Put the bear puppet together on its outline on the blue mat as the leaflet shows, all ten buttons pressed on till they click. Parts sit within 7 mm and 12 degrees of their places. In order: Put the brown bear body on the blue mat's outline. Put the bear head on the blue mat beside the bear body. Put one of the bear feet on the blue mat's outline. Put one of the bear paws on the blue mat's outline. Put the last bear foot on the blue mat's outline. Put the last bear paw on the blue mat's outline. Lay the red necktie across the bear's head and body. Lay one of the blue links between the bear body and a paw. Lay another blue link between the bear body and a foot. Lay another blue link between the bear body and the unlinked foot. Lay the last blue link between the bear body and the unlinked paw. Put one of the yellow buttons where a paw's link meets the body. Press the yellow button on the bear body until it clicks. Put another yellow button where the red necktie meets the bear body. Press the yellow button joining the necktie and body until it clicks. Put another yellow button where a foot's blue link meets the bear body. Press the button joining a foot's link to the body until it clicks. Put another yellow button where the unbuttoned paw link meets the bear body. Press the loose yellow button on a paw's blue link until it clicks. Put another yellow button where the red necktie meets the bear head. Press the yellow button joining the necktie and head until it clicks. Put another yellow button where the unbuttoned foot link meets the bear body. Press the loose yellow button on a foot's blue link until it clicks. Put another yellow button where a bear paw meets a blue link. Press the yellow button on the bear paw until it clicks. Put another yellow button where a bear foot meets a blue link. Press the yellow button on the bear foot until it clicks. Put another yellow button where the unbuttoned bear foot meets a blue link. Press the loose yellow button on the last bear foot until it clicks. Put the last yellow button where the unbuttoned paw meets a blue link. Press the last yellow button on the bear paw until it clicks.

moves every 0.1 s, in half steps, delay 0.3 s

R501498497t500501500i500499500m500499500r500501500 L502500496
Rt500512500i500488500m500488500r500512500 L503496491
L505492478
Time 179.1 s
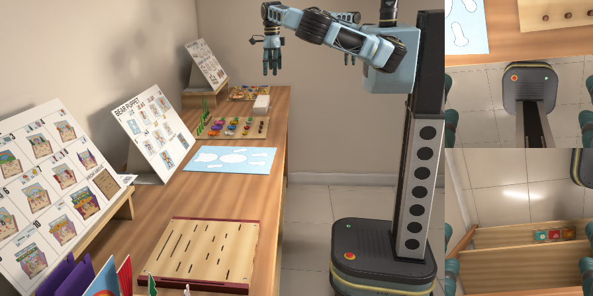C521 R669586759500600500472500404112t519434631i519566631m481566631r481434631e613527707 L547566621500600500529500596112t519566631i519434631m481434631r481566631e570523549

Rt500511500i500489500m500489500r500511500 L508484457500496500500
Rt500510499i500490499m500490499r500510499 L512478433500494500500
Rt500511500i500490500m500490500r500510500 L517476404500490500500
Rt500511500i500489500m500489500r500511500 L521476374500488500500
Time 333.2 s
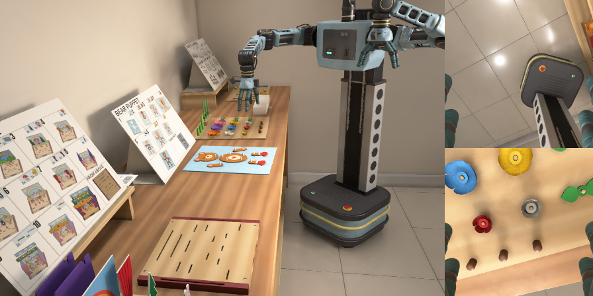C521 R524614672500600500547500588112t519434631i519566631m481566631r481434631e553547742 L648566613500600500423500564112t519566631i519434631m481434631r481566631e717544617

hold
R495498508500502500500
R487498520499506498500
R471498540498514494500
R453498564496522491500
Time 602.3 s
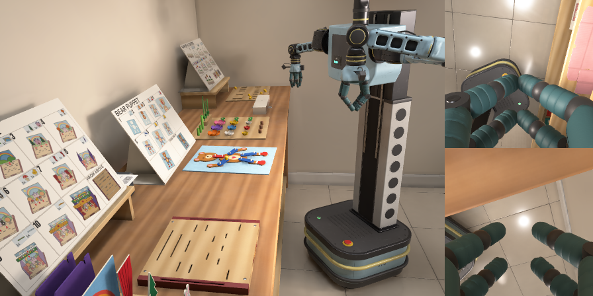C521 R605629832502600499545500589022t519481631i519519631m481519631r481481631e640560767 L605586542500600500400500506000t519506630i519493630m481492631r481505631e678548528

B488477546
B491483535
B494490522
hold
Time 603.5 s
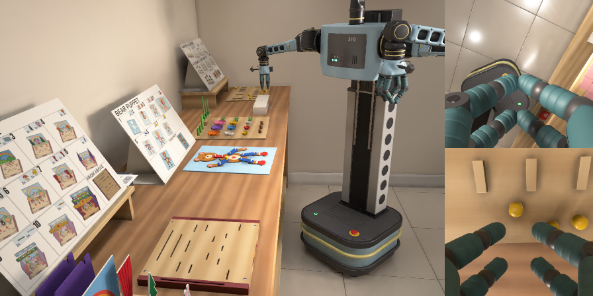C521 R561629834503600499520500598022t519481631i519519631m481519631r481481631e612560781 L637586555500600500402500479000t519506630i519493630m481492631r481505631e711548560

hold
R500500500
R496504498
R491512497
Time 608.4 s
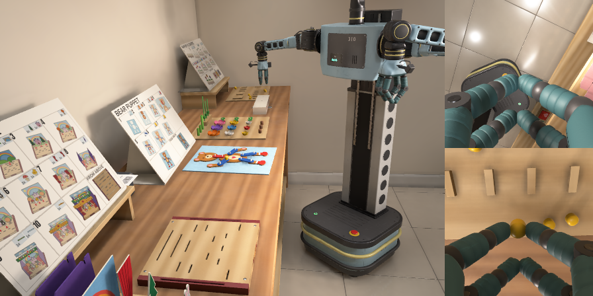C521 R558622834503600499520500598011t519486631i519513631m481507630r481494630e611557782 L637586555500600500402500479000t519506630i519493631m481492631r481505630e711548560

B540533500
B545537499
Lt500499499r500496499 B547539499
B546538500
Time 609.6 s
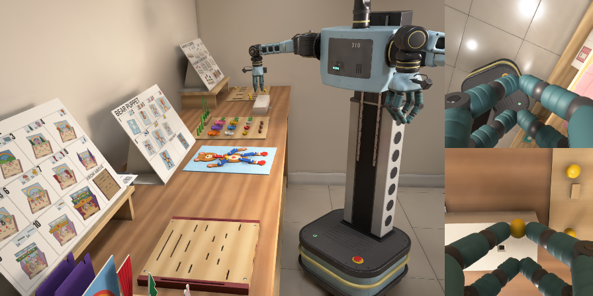C521 R546621783503600500520499598011t519486631i519513631m481507630r481494630e599557732 L624587504500600501402500480000t519507630i519493630m481492631r481505631e699548510

hold
hold
hold
hold
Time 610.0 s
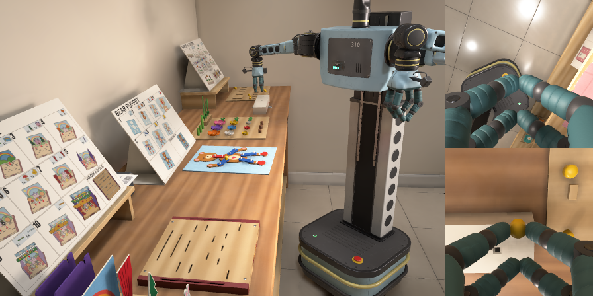C521 R546622785503600499520500598011t519486631i519513631m481507630r481494630e599557732 L625586506500600500402500480000t519506630i519493630m481492631r481505631e699548510

R497496488
R491492470
R479486442 Li500504499
R469484415
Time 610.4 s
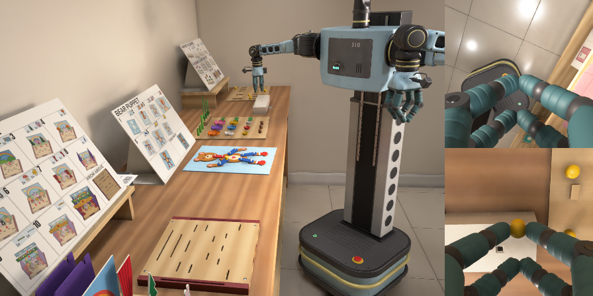C521 R546622784503600499520500598011t519486631i519513631m481507630r481494630e599557732 L624586505500600500402500480000t519506630i519493630m481492631r481505631e699548510

R457484385e534492494
R450484359e524498497 Lr500497498
R443486342497498499500e517500496
R442488333e500498500
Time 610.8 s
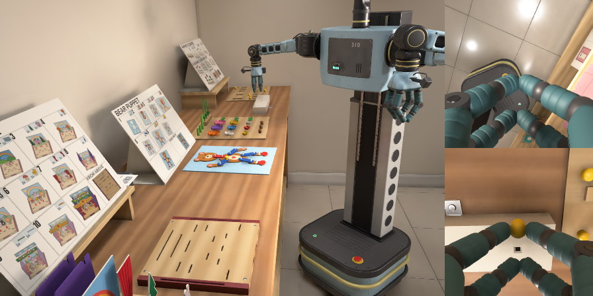C521 R543620777503600500520500598011t519486631i519513631m481507630r481494630e602556732 L624586505500600500402500480000t519506630i519493630m481492631r481505631e699548510

R443490330e489502502
R445492329497498499500e474504505
R446492328e461506506
R446494328e445506507
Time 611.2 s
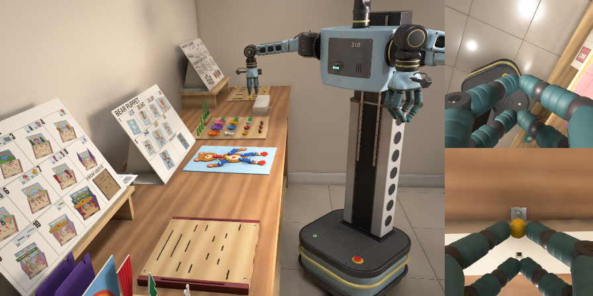C521 R535618754503600500519499598011t519486631i519513631m481507630r481494630e606555731 L624586505500600500402500480000t519507630i519493631m481492631r481505630e699548510

R449496328498498501500e428502506
R449496328e414504503
R451496327e399502498
R452496326497498499500e385500491
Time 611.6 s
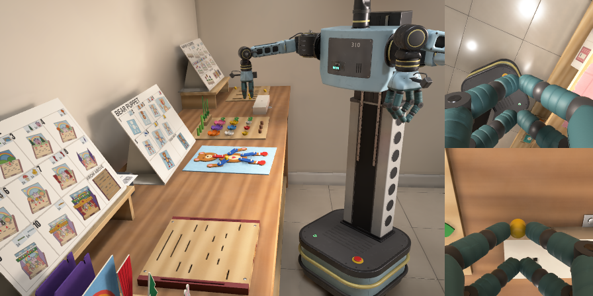C521 R526617726503600500519499598011t519486631i519513631m481507630r481494630e600556732 L624586505500600500402500480000t519507630i519493631m481492631r481505630e699548510

R455498327
R455498327
R457498326498498501500
R459500325
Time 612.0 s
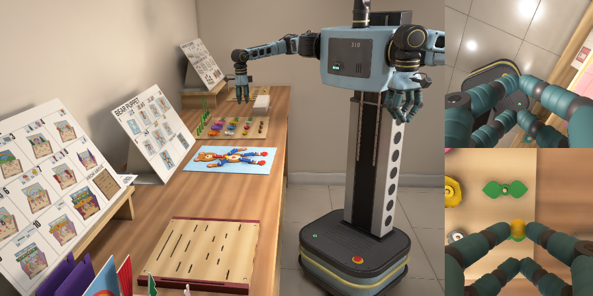C521 R518616699503600500518499598011t519486631i519513631m481507630r481494630e585556732 L624586505500600500402500480000t519507630i519493631m481492631r481505630e699548510

R461500325
R461500325
R463502324497498502500
R465502323
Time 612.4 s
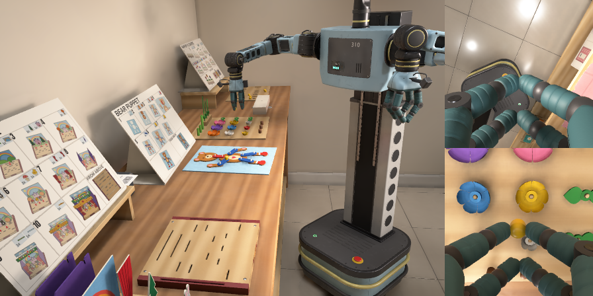C521 R511616671503600501517499599011t519486631i519513631m481507630r481494630e562553725 L624586505500600500402500480000t519507630i519493631m481492631r481505630e699548510

R466504322e394480361
R469504323498498501500e407482348
R469506323e424486345
R470508324e441498338
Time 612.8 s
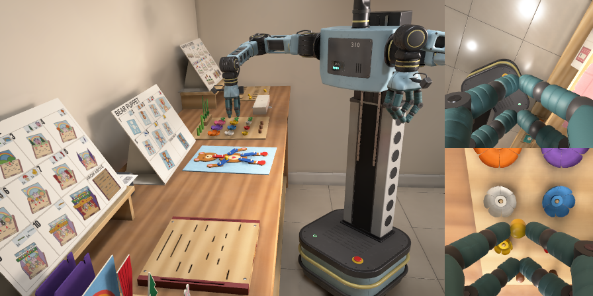C521 R505617643504600500516499599011t519486631i519513631m481507630r481494630e540550709 L624586505500600500402500480000t519507630i519493631m481492631r481505630e699548510

R472516323497498502500e458504332
R475526328 Li500503498
R477536346
R483542370
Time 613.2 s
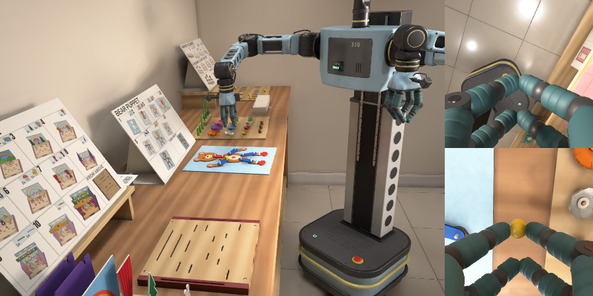C521 R499618615504600501515499599011t519486631i519513631m481507630r481494630e527548684 L624586505500600500402500480000t519507630i519493631m481492631r481505630e699548511

R488538403 Lr500496499
R492530432
R496520460
R498510478
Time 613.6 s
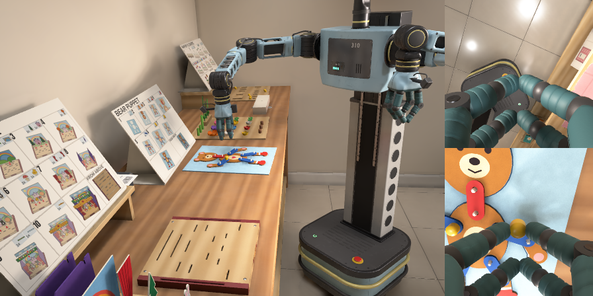C521 R496623590505600501514499599011t519486631i519513631m481507630r481494630e524551658 L624586505500600500402500480000t519506630i519493630m481492631r481505630e699548510

hold
hold
hold
hold
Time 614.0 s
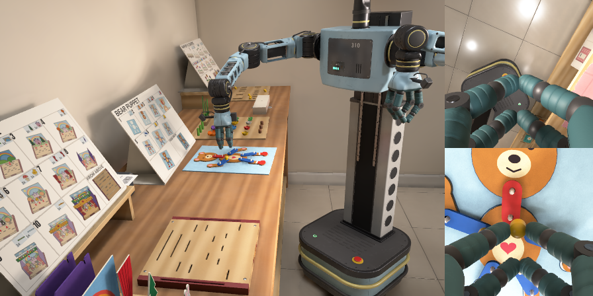C521 R495628581504600500514500599011t519486631i519513631m481507630r481494630e526554648 L624586505500600500402500480000t519506630i519493630m481492631r481505631e699548511

hold
hold
R500500504
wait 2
R500498504
hold
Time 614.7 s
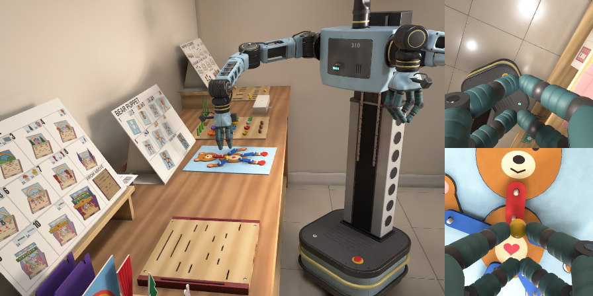C521 R495628580503600499514500599011t519486631i519513631m481507630r481494630e526554647 L624586505500600500402500480000t519506630i519493630m481492631r481505631e699548511

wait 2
R501500502
R502502499 Li500504499
R504506495
R506508494
R504512495
R505512497
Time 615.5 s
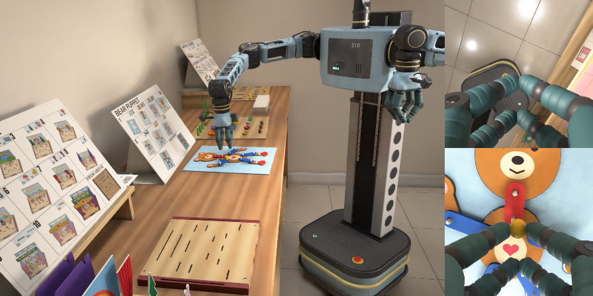C521 R494628580503600499514500599011t519486631i519513631m481507630r481494630e526554648 L624586505500600500402500480000t519506630i519493630m481492631r481505631e699548511

R503514498
R503514501t500504499i500492497
R501514502
R501514502
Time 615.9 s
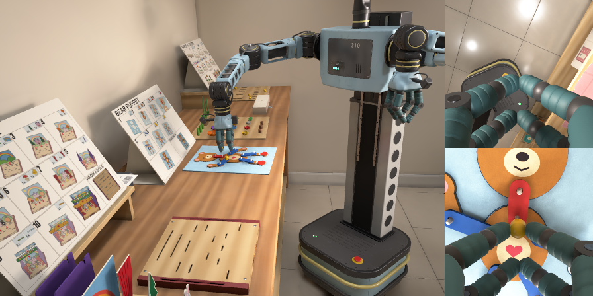C521 R495630579503600499514500599011t519486631i519513631m481507630r481494630e526555646 L624586505500600500402500480000t519507630i519493630m481492631r481505631e699548511

R501514502
R501514502 Lr500497498
R501512502
R501510502
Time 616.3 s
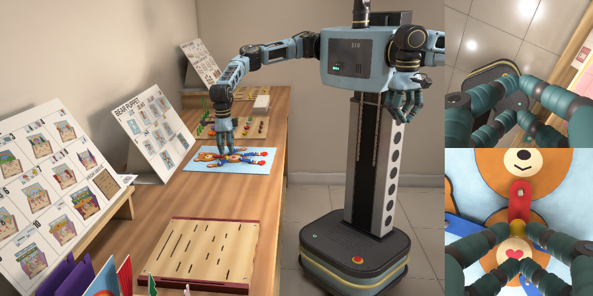C521 R495632579503600500514500599011t519486632i519513631m481507630r481494630e527556645 L624586505500600500402500480000t519507630i519493630m481492631r481505631e699548511

hold
R502504503
hold
hold
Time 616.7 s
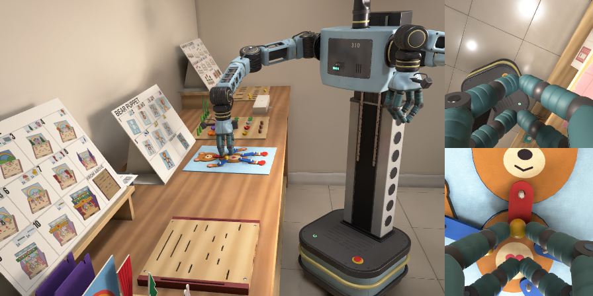C521 R495635579503600499514500599011t519486632i519513631m481507630r481494630e527557645 L624586505500600500402500480000t519507630i519493630m481492631r481505630e699548511

hold
Rt500504499i500494498m500497499r500503499
R499496503t500501499i500498499m500499499r500501499
R499492503t500499500i500501500m500501500r500499500
R500488500t500497500i500503500m500503500r500497500
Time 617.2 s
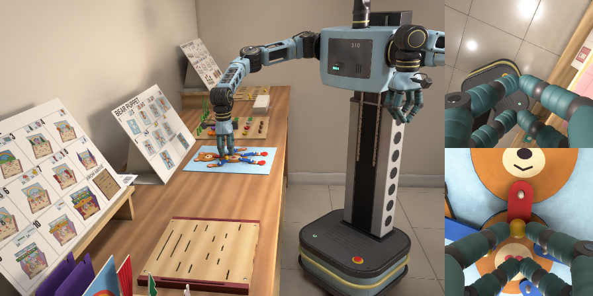C521 R495635579503600499514500599011t519486632i519513631m481507630r481494630e527558645 L624586505500600500402500480000t519507630i519493630m481492631r481505630e699548511

R501484502t500495500i500505500m500505500r500495500
R501480502t500495500i500505500m500508501r500491501
Rt500499500i500503500m500508501r500492501
Ri500501500r500494501
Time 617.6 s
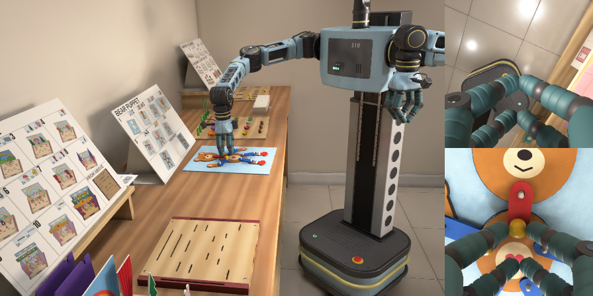C521 R495634579503600499514500599015t519484632i519515631m481509630r481492630e527557645 L624586505500600500402500480000t519507630i519493630m481492631r481505630e699548511

Rr500496500
Rr500498500 Lr500496499
Rt500501500
hold
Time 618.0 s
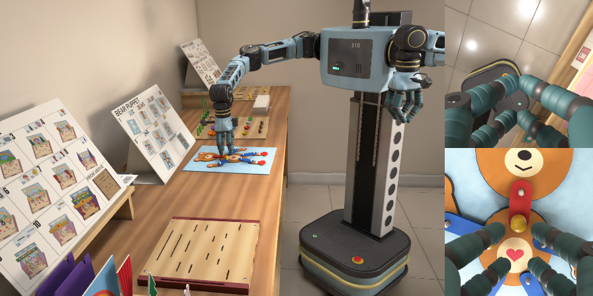C521 R495632579503600499514500599021t519481632i519518631m481516631r481484631e527556645 L624586505500600500402500480000t519507630i519493630m481492631r481505630e699548511

R501498502501500502500t500506500i500494500m500494500r500505500
R501496502
Rt500506500r500505500
R502498503t500506500i500494500m500494500r500505500
R502504503t500506500i500494500m500494500r500505500
R502508503t500506500i500494500m500494500r500505500 Li500503498
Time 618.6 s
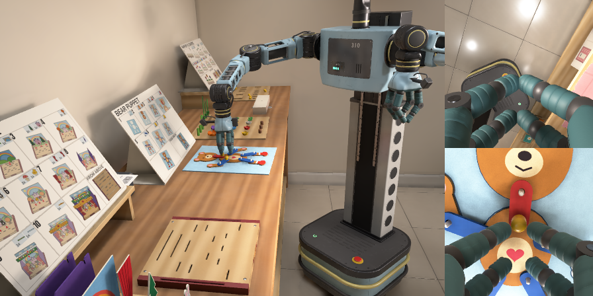C521 R495632579503600500514500599011t519487632i519514631m481513631r481486631e527556645 L624586505500600500402500480000t519507630i519493630m481492631r481505631e699548511

R501510502t500505500i500494500m500495500r500505500
R501512502t500502500i500497500m500498500r500503500
R499512503t500505497i500493497m500494497r500506497 Li500503499
R500512504t500507496i500491495m500491495r500508495
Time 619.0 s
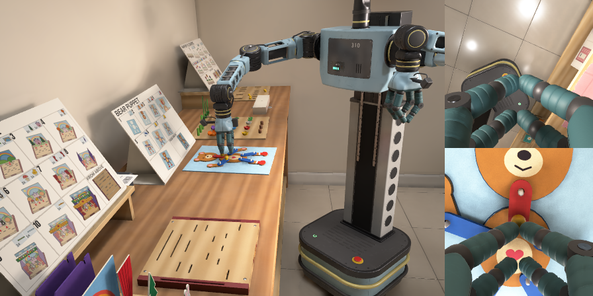C521 R495632579503600500514500599000t519493632i519508631m481507631r481491631e527556645 L624586505500600500402500480000t519506630i519493630m481492631r481505631e699548511

R500512504r500508496
hold
R500506504
R500496504 Lr500497498
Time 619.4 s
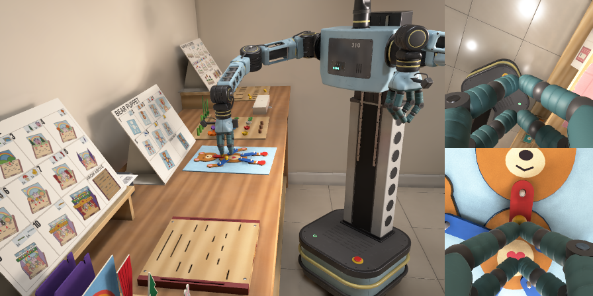C521 R495633578502600500514500599000t519494631i519508631m481505631r481493630e527557645 L625586505500600500402500480000t519506630i519493630m481492631r481505631e699548511

R500492504
hold
Rt500506498
Li500504499
Rt500506498i500490496m500491496r500509496
Rt500507497i500488495m500489495r500511495
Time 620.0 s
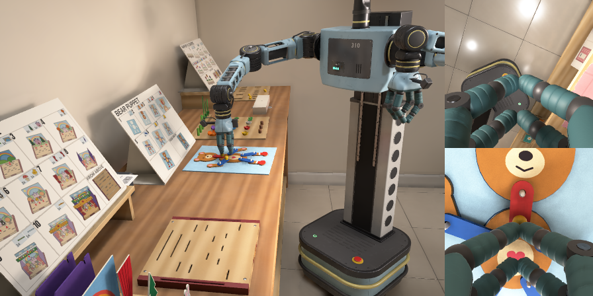C521 R495633579502600500514500599000t519495631i519507631m481505631r481493631e527557645 L624586505500600500402500480000t519506630i519493630m481492631r481505630e699548510

hold
R501494502t500502498i500493497m500495497r500506497
R502488503t500493499i500504499m500506499r500496499
R502474503t500487500i500511500m500513500r500489500
R502462503t500488501i500512501m500513501r500489501
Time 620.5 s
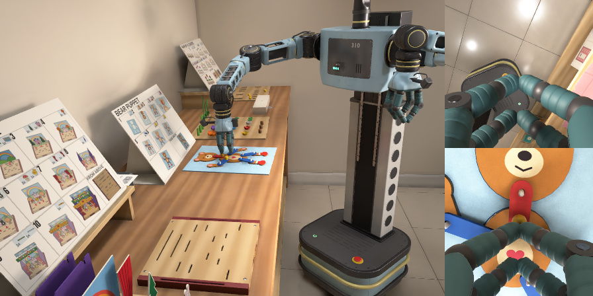C521 R495632579503600500514500599000t519495631i519507631m481505631r481493630e527556645 L624586505500600500402500480000t519507630i519493631m481492631r481505630e699548511

R499456503t500492501i500509501
R499458503
R501470502m500502500
hold
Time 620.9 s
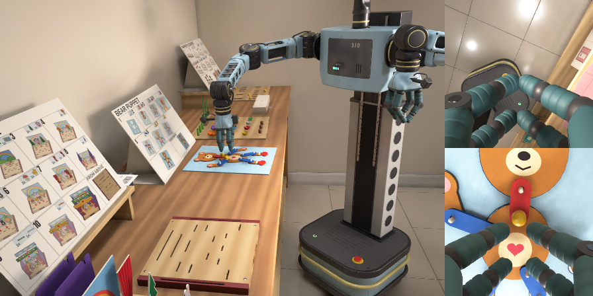C521 R495628579502600500514500599016t519483631i519516631m481516631r481484631e526555646 L624586505500600500402500480000t519507630i519493631m481492631r481505630e699548511

Rr500499500
hold
hold
B499499500
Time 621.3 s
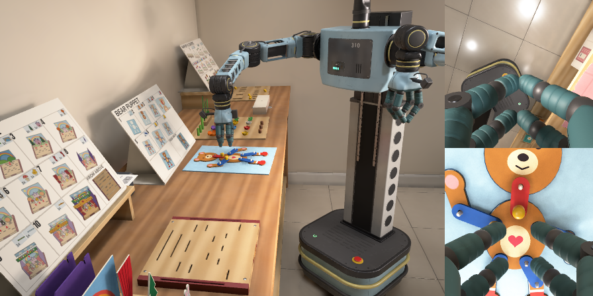C521 R495624579502600500514500599020t519482631i519518631m481519631r481482631e526552647 L624586505500600500402500480000t519507630i519493631m481492631r481505630e699548511

B495496500
B486488500
B475479500
B465472500
B458466500
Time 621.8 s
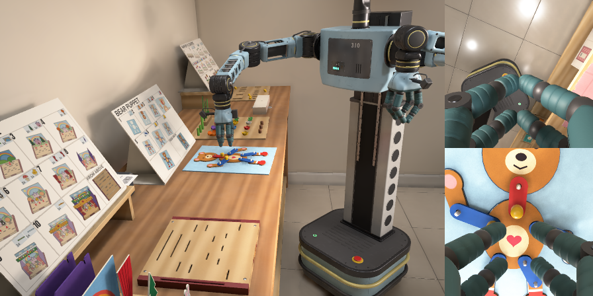C521 R495624580503600500514499599020t519482631i519518631m481519631r481481631e526552648 L625587506500600501402500480000t519507630i519493631m481492631r481505630e699548512

B454462500
B452460500
B452460500
Li500503498 B454462500
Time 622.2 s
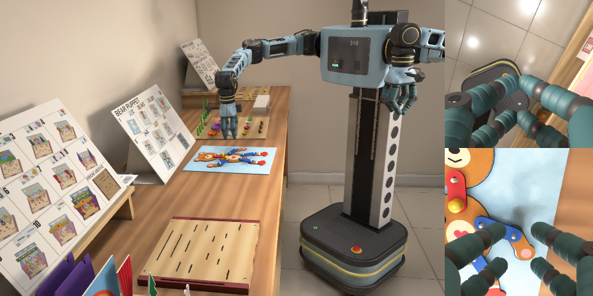C521 R501623600502600500514500599020t519482631i519518631m481519631r481481631e531552665 L630586526500600500402500480000t519507630i519493631m481492631r481505630e704548529

B459466500
B466472499
Lr500496499 B475480499
B485488500
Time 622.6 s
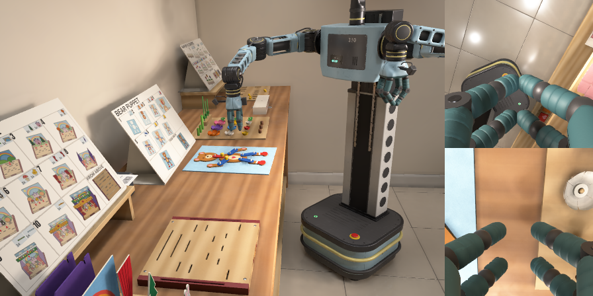C521 R507624625503600500514500599020t519482631i519518631m481519631r481481631e537552690 L636586551500600500402500480000t519507630i519493631m481492631r481505630e710548554

hold
Lm500504498
hold
hold
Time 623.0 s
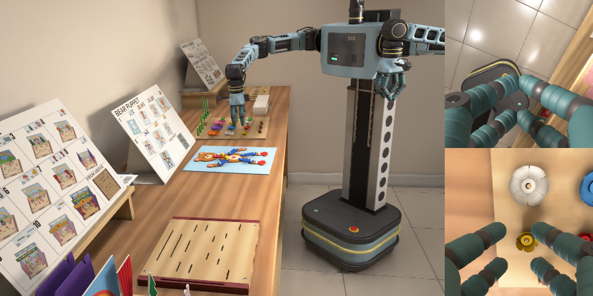C521 R510624637503600500514500599020t519482631i519518631m481519631r481481631e541553704 L639586564500600500402500480000t519506630i519493630m481492631r481505631e713548568

hold
hold
hold
hold
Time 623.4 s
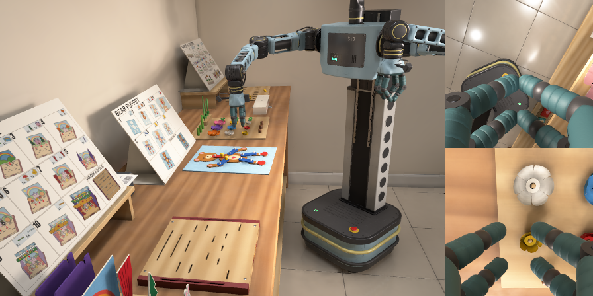C521 R510624636503600500514499599020t519482631i519518631m481519631r481481631e541552704 L639586562500600500402500480000t519506630i519493630m481492630r481505631e714548568

hold
hold
hold
hold
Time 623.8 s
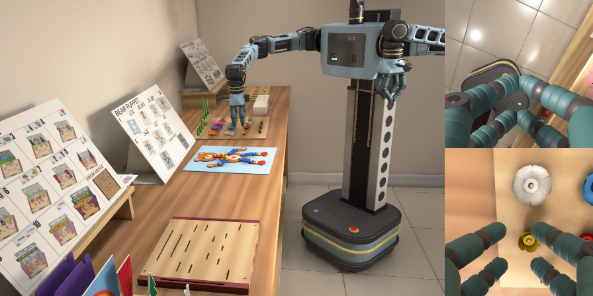C521 R510624636503600500514500599020t519482631i519518631m481519631r481481631e541552704 L639586562500600500402500480000t519506630i519493630m481492630r481505631e714548568

Lm500503499
hold
R503496512
R506494527 Lr500497498
R507488555
R511486583500502500500
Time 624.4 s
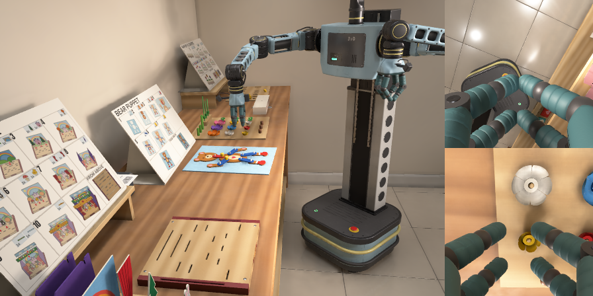C521 R510624636503600500514500599020t519482631i519518631m481519631r481481631e541552704 L639586563500600500402500480000t519506630i519493630m481492630r481505631e714548568

R514484617500506500500
R519484645500508500500
R524486663501510497500
R528490672501510497500
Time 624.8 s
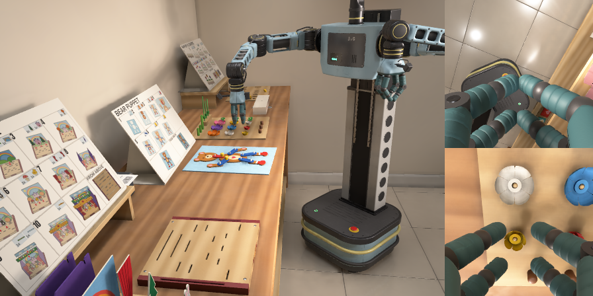C521 R511622643502600500515500599020t519482631i519518631m481519631r481481631e539551712 L639586562500600500402500480000t519506630i519493630m481492631r481505630e714548568

R532490675501512497500
R533492674501512497500 Li500504499
R535494673502512496500
R535494673502512496500
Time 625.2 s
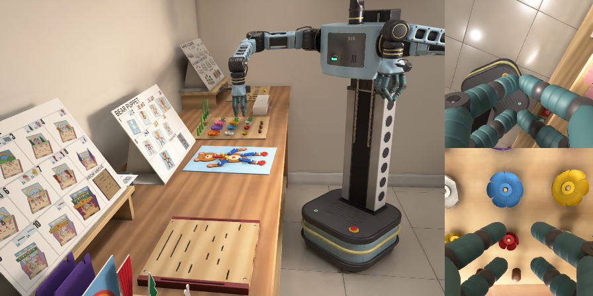C521 R514620667502600499519501598020t519482631i519518631m481519631r481481631e541549737 L639586563500600500402500480000t519506630i519493630m481492631r481505630e714548568

R538496673503512498500
R539496675502512499500
R542498673502512499500
R544498672502512499500e637522588
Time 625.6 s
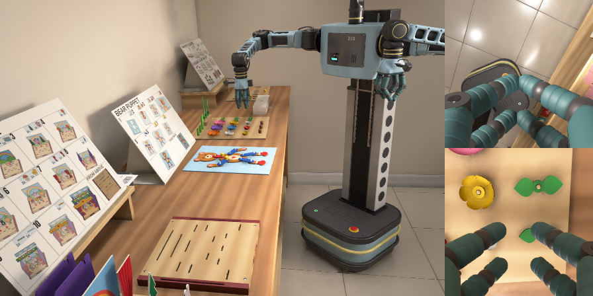C521 R518619694502600498526501597020t519482631i519518631m481519631r481481631e552550762 L639586563500600500402500480000t519507630i519493631m481492631r481505630e714548568

R545498671503512498500e638526571
R545500671503512498500
R547500669501512497500
R550500670501512497500
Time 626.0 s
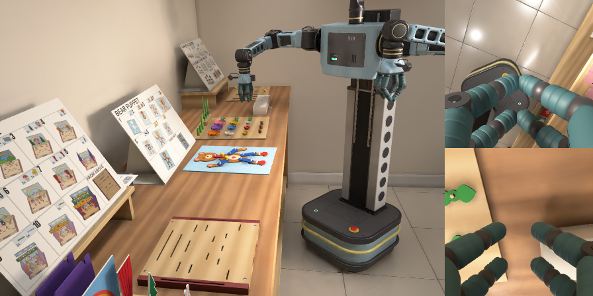C521 R524618722502600498532501595020t519482631i519518631m481519631r481481631e572552781 L639586563500600500402500480000t519507630i519493631m481492631r481505630e714548568

R553500671502512499500e625504517
R555502671503512498500e614506507 Lm500504498
R557502670502512499500e600502500
R557504670502512499500e588496496 Lr500496499
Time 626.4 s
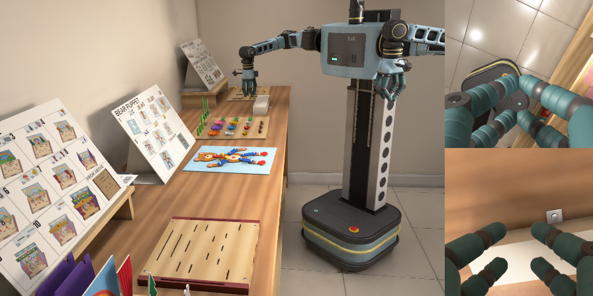C521 R531618749502600498539501592020t519482631i519518631m481519631r481481631e595555789 L639586563500600500402500480000t519507630i519493631m481492631r481505630e713548568

R559504669502512499500e574496493
R560504668502512499500e561498492
R562504667502512499500e545498492 Li500503498
R564506666504512500500e532500494
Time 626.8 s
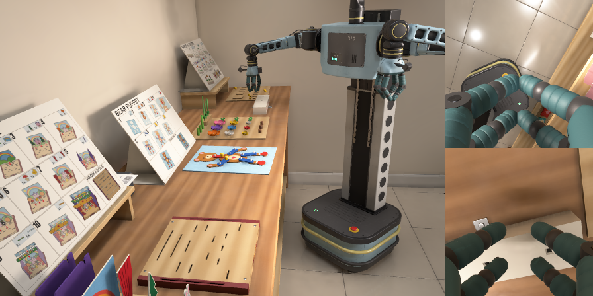C521 R539619776502600497545501590020t519482631i519518631m481519631r481481631e613556790 L639586563500600500402500480000t519507630i519493631m481492630r481505630e713548568

R566508665504512500500e521500496
R568510665503512501500e504504500
R567518664502512499500e491504501
R567528656502510499500e474508505
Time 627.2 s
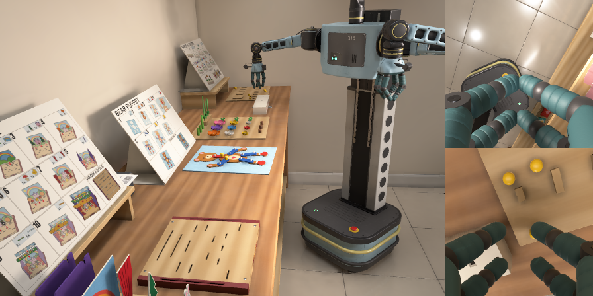C521 R548619802502600497550501586020t519482631i519518631m481519631r481481631e621556789 L639586563500600500402500480000t519506630i519493630m481492630r481505631e713548568

R562540641e462518503 Lr500497498
R555544622504504500500
R543542593 Lm500503499
R532534568
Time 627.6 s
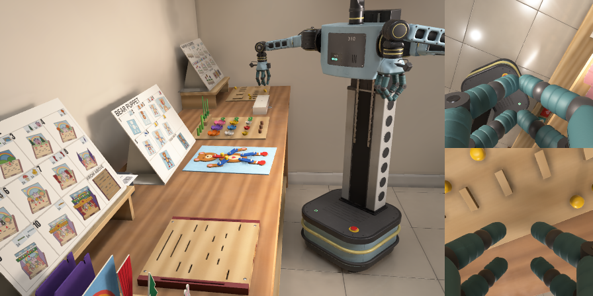C521 R558622828502600496556502583020t519482631i519518631m481519631r481481631e620557789 L639586563500600500402500480000t519506630i519493630m481492630r481505631e713549568

R520522542
R512512523
R508504512
R503500505
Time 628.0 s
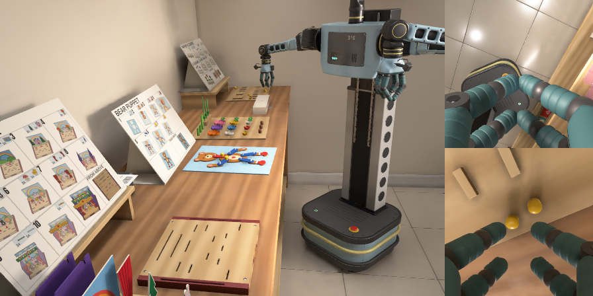C521 R565629845502600497557501582020t519482631i519518631m481519631r481481631e613560789 L639586563500600500402500480000t519506630i519493630m481492630r481505630e714548568

hold
hold
hold
hold
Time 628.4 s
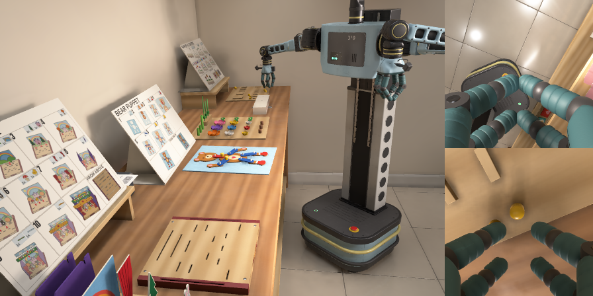C521 R567631848502600498557500582020t519482631i519518631m481519631r481481631e611561789 L639586563500600500402500480000t519506630i519493630m481492630r481505630e714548568

hold
R501500497
hold
hold
Li500504499
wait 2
R497502499
R494506502
R491512504
R491518504
